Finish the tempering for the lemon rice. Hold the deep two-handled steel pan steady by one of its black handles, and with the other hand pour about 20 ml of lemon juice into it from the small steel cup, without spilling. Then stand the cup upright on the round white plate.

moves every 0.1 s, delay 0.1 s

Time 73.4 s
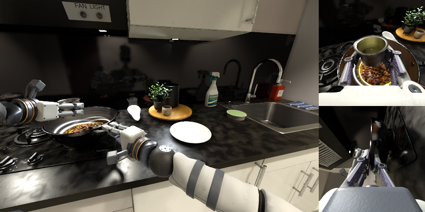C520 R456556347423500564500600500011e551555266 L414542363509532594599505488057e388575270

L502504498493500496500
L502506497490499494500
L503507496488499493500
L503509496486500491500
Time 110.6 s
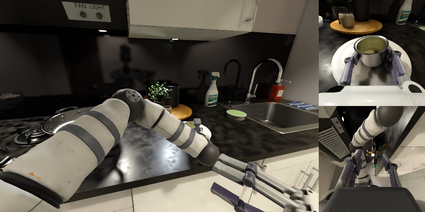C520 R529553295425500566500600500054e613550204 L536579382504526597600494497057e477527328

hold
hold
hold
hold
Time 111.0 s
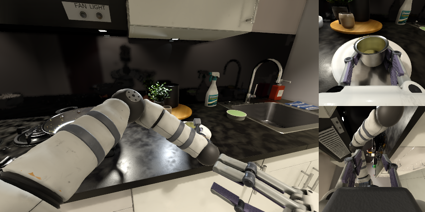C520 R529553295425500566500600500054e613550204 L536579382504526597600494497057e477527328

hold
hold
hold
hold
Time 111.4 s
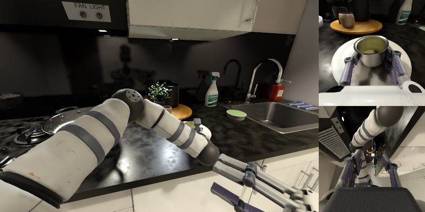C520 R529553295425500566500600500054e613550204 L536579382504526597600494497057e477527328

hold
hold
hold
hold
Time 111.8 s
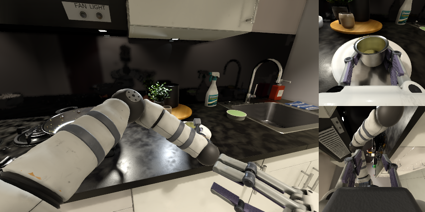C520 R529553295425500566500600500054e613550204 L536579382504526597600494497057e477527328

hold
hold
hold
hold
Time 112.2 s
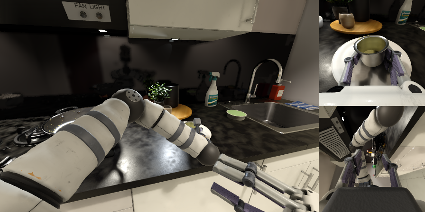C520 R529553295425500566500600500054e613550204 L536579382504526597600494497057e477527328

hold
hold
hold
hold
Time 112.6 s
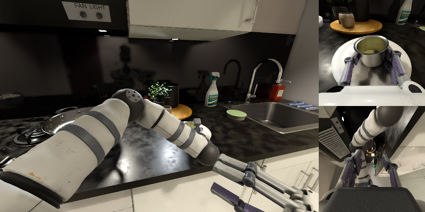C520 R529553295425500566500600500054e613550204 L536579382504526597600494497057e477527328

hold
hold
hold
hold
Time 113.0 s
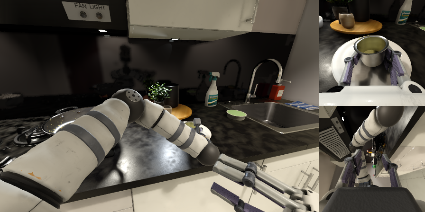C520 R529553295425500566500600500054e613550204 L536579382504526597600494497057e477527328

hold
hold
hold
L500500500500500500527
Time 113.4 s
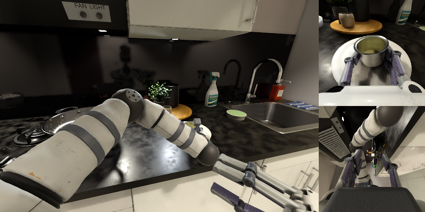C520 R529553295425500566500600500054e613550204 L536579382504526597600494497057e477527328

hold
hold
hold
hold
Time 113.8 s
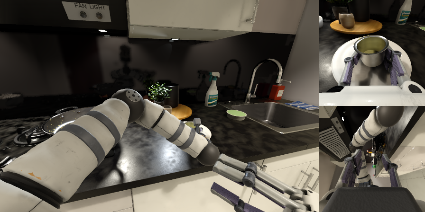C520 R529553295425500566500600500054e613550204 L536579382504526597600494497057e477527328

hold
hold
hold
L500500498
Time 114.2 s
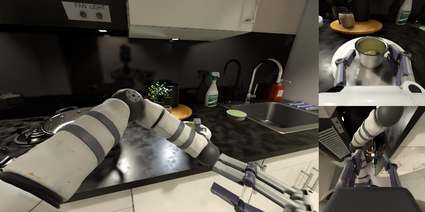C520 R529553295425500566500600500054e613550204 L536579382504526597600494497084e477527328

L500499495
L499497489
L499494481
L499486476500498499500
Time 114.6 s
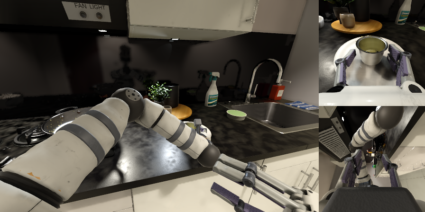C520 R529553295425500566500600500054e613550204 L536578379504526597600494497084e477526327

L501475474499496497500
L501465477498492493500e506474489
L501459480496488490500
L499460483495485488500
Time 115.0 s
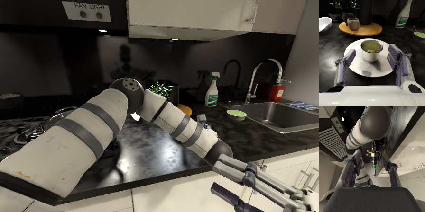C520 R529552295425500566500600500054e613550204 L535568370500527596599488504084e478519325

L497466485495484487500e507478487
L492475489495484486500e506478486
L489481491496484486500e504477486
L485487494496484486500e501479487
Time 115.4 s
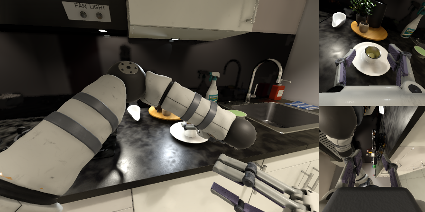C520 R529553295425500566500600500054e613550204 L534556365486535593593472525084e480510320

L483491495495484487500e499479487
L481490498495484486500e494482490
L480492498495484486500
L479494500495484487500e488492499
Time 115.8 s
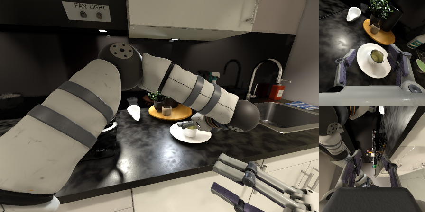C520 R529552295425500566500600500054e613550204 L527552363474545586579458545084e479502316

L479495500495484487500e490490497
L478495501495484487500
L477495500495484487500
L476495501495484487460
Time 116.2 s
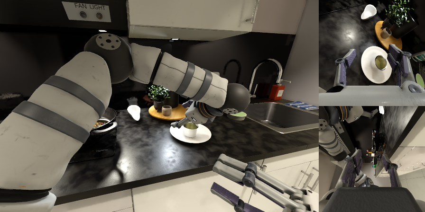C520 R529553295425500566500600500054e613550204 L518550363466555576559449563084e474498315

L476496501495484487460e481493500
L476496501495484486460e480491498
L476496500496484486500e478493499
L475496500496485486500e475498503
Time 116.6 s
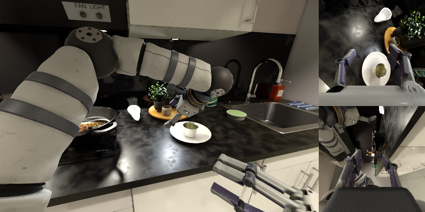C520 R529553295425500566500600500054e613550204 L509548364463567564534445577084e467496315

L474497499495485487500
L474496498495484487500
L473496497495484487462
L473496496495484487500
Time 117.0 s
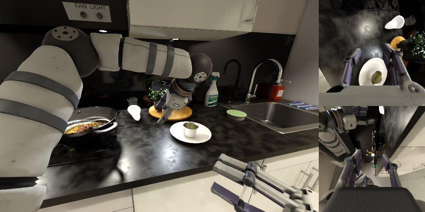C520 R529553295425500566500600500054e613550204 L501547363464576554511446584060e457496317

L472497495495485487500
L472497494495485487500
L472498493496484487500
L473498493495484487500e466511500
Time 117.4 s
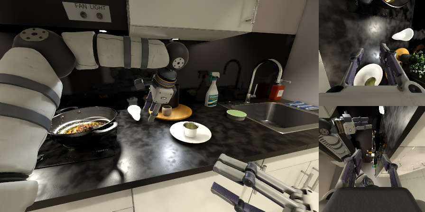C520 R529553295425500566500600500054e613550204 L490546362469586541484452586042e444496317

L473498492495484487500e465513499
L473498492495484487500
L473497491495484487500
L473497491495484487500e466518496
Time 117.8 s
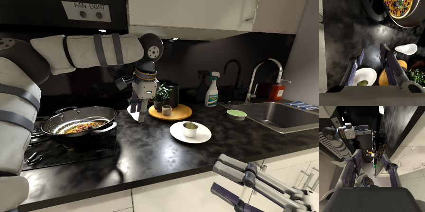C520 R528552295425500566500600500054e613550204 L478544358479593529455465582042e430500316

L472498491495485487500
L472498490495485487500
L472499489495485487500
L473499487495485488500e471529495
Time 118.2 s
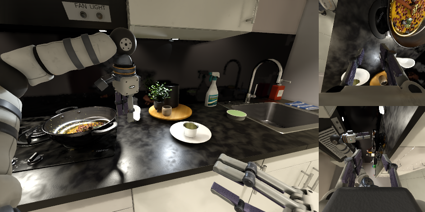C520 R529553295425500566500600500054e613550204 L467544354492598519433480572042e417508314

L474500487495486489500e475533497
L477502488496488491500e479532497
L480504488497490493500e483527496
L485504490498493495500
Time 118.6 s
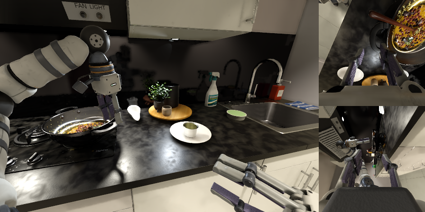C520 R529553295425500566500600500054e613550204 L458544350504599513420495560042e406520312

L490504492498495497500
L494503496
L498502498499499500500
hold
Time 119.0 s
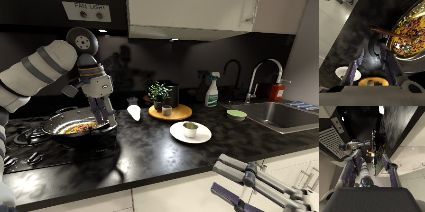C520 R529553295425500566500600500054e613550204 L454545347508599512416500555042e402526311

L500500500
hold
hold
hold
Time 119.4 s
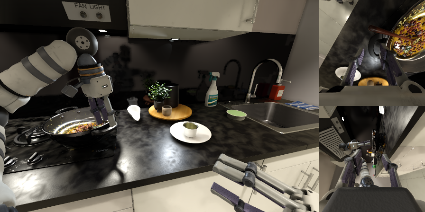C520 R529553295425500566500600500054e613550204 L454545347507599511416500555042e402527311

hold
hold
hold
hold
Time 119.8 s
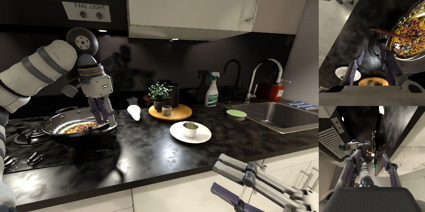C520 R529553295425500566500600500054e613550204 L454545347507599511416500555042e402527311

hold
hold
hold
hold
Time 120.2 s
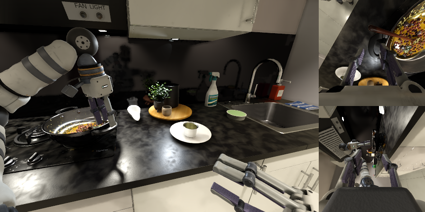C520 R529553295425500566500600500054e613550204 L454545347507599511416500555042e402526311

hold
hold
hold
hold
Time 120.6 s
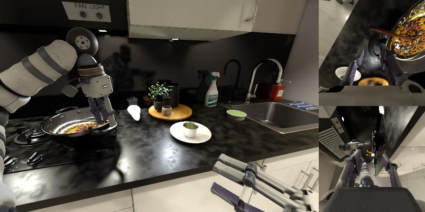C520 R529553295425500566500600500054e613550204 L454545347507599512416500555042e402526311

hold
hold
hold
hold
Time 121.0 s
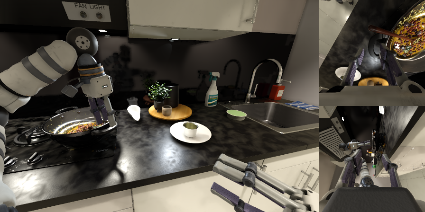C520 R529553295425500566500600500054e613550204 L454545347507599512416500555042e402526311

hold
hold
hold
hold
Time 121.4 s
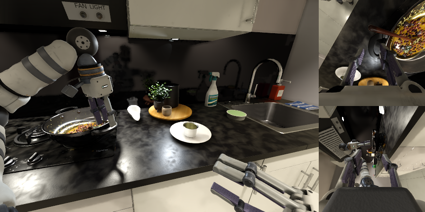C520 R529553295425500566500600500054e613550204 L454545347507599511416500555042e402526311

hold
hold
hold
hold
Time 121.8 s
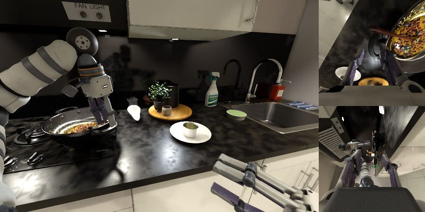C520 R529553295425500566500600500054e613550204 L454545347507599511416500555042e402526311

hold
hold
hold
hold
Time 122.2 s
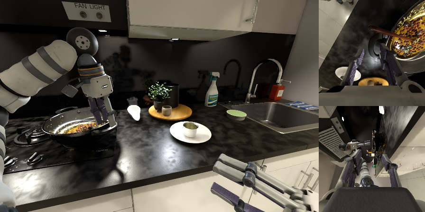C520 R529553295425500566500600500054e613550204 L454545347507599511416500555042e402526311

hold
hold
hold
hold
